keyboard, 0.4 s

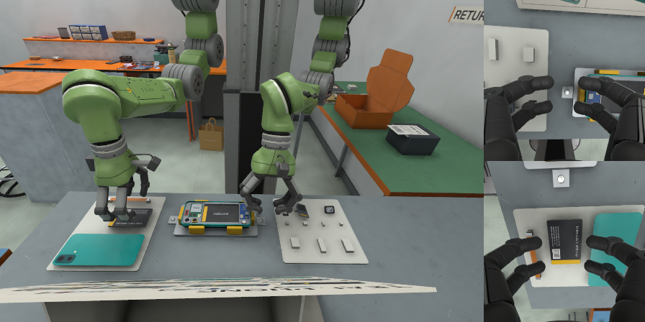R -245 389 374, 0 100 0, 0 0 -100, 52, tips 18 -34 133, 18 34 133, -18 34 133, -18 -34 133. L 70 387 364, -5 94 -33, -100 -7 -3, 27, tips 18 23 130, 18 -20 130, -18 -23 130, -18 20 130. Base. Camera 440, 2 57 82, 100 -3 0

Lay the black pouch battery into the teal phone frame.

L> d92 f4 w14 i8 l3 z2 index 0 -2 1 middle 0 -1 1 ring 0 3 1
